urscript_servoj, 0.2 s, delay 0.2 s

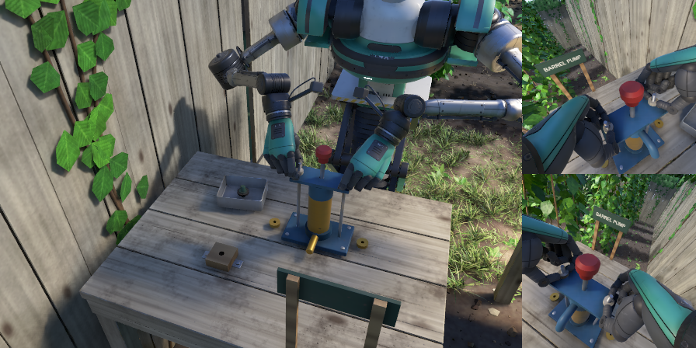R joints 45 51 -41 118 53 -68 49, 499 -113 188, -3 34 -94, 99 15 2, 6, tips 18 31 106, 18 61 108, 6 44 67, -10 42 59, -22 40 54. L joints 78 42 -79 114 -129 59 -104, 497 -5 188, -5 -39 -92, -99 14 -1, 6, tips 18 -31 106, 18 -61 107, 6 -44 67, -10 -42 59, -21 -40 54. Torso joints 271. Base. Camera 1278 115 833, -72 -30 -62, -36 93 -3
servoj([0.7893, 0.8825, -0.7097, 2.0646, 0.9286, -1.1860, 0.8510]) # right
rq_move(239) # right
set_thumb([0.018, 0.031, 0.106]) # right
set_index([0.018, 0.061, 0.108]) # right
set_middle([0.006, 0.044, 0.067]) # right
set_ring([-0.010, 0.042, 0.059]) # right
set_little([-0.022, 0.040, 0.054]) # right
servoj([1.3607, 0.7400, -1.3873, 1.9810, -2.2528, 1.0248, -1.8121]) # left
rq_move(238) # left
set_thumb([0.018, -0.031, 0.106]) # left
set_index([0.018, -0.061, 0.107]) # left
set_middle([0.006, -0.044, 0.067]) # left
set_ring([-0.010, -0.042, 0.059]) # left
set_little([-0.021, -0.040, 0.054]) # left
set_torso([0.271])
set_base([0.000, 0.000, 0.0000])

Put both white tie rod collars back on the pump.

servoj([0.7882, 0.8818, -0.7108, 2.0631, 0.9273, -1.1847, 0.8506]) # right
rq_move(236) # right
set_thumb([0.018, 0.030, 0.106]) # right
set_index([0.018, 0.062, 0.108]) # right
servoj([1.3595, 0.7395, -1.3883, 1.9798, -2.2543, 1.0238, -1.8120]) # left
rq_move(236) # left
set_thumb([0.018, -0.030, 0.106]) # left
set_index([0.018, -0.063, 0.107]) # left
set_ring([-0.010, -0.042, 0.058]) # left
set_little([-0.021, -0.041, 0.053]) # left
